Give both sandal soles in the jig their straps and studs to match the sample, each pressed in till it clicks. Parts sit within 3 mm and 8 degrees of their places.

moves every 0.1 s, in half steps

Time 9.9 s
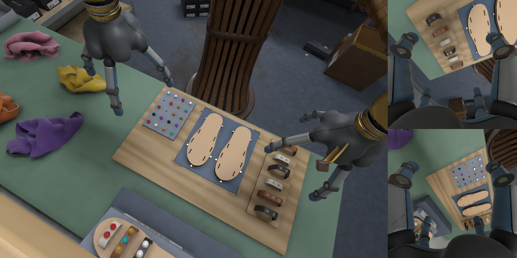C565 R462602337500600500599500487195t500390679i609500679m500609679r391500679e412575418 L587617287500600500401500513195t500610679i610500679m500390679r390500679e663587346

R503498502 L503498502
Li503500499r497500499
Li513500495r487500495
Li523500489r477500489
Li529500483r471500483
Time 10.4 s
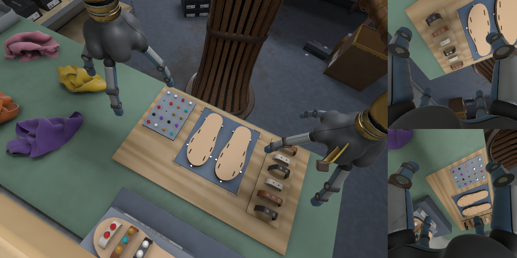C565 R462602337500600500599500487195t500390679i609500679m500609679r391500679e412575418 L587617287500600500401500513195t500610679i627500672m500390679r373500672e663587346

Li523500484r477500484
hold
Li507500494r493500494
Lr497500497
Lt500499500m500501500
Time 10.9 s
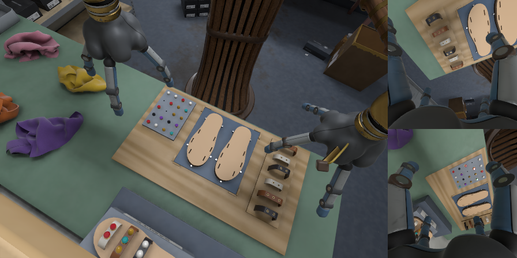C565 R462602337500600500599500487195t500390679i609500679m500609679r391500679e412575418 L587617287500600500401500513195t500610679i646500657m500390679r354500658e663587346

R500498503 Lt500494500m500506500
Re498484503 L502500501t500489500m500512500e501490498
R491494505498504499500e490470515 L500500497t500489500m500512500e502480497
R478490508496506499500e485462529 L501500493500502500500t500491500m500511500e501476496
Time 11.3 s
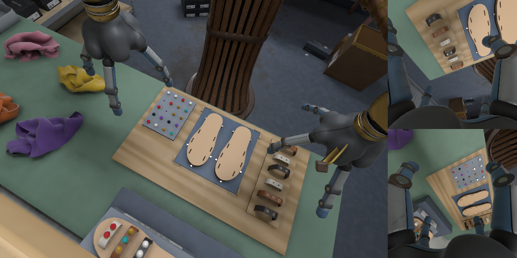C565 R461602337500600500599500485195t500390679i609500679m500609679r391500679e411572420 L586617287500600500401500513178t500599679i646500657m500402679r354500657e663585346

R463490511494510498500e478452547 L497502490500504500500t500494500m500511500e497478495
R448486514493514497500e474442561 L495506483500506500500t500495500m500511500e492476494
R433482520491518495500e473430578 L495510478502508501500t500495500m500511500e488476493
R426480525490520497500e477418589 L493514477502508501500t500493500m500511500e486470492
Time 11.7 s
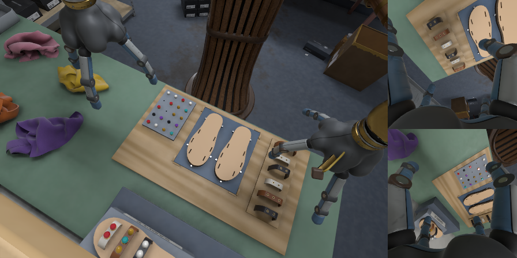C565 R450600340502600495597497476195t500390679i609500679m500609679r391500679e405559435 L585619283501600501402500518157t500591679i646500657m500414679r354500657e663580345

R422478530488520498500e483438589 L494518475500506500500t500492500m500511500e486466492
R423476533487520497500e486478578 L496516473500506500500t500492500m500512500e482466491
R423478536487520497500e488504572 L494518472500508500500t500492500m500512500e479470494
R423478538488520498500e491510569 L493522474500508500500t500492500m500512500e475478493
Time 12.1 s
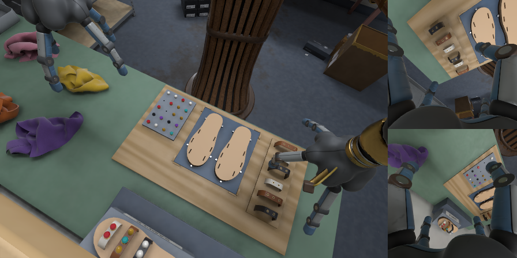C565 R432595346502599485592492461195t500390679i609500679m500609679r391500679e402551454 L583623276501600502403501523134t500582679i646500657m500428679r354500657e659572343

R424478541488520498500e493510566 L493522474500508500500t500492500m500512500e472494493
R425476543489520501500e496508566 L494522472499508502500t500492500m500512500e468504492
R431476545489520501500e498510563 L494524475500508503500t500492500m500512500
R439478544490518500500e501510557 L494526475500508500500t500489500m500512500
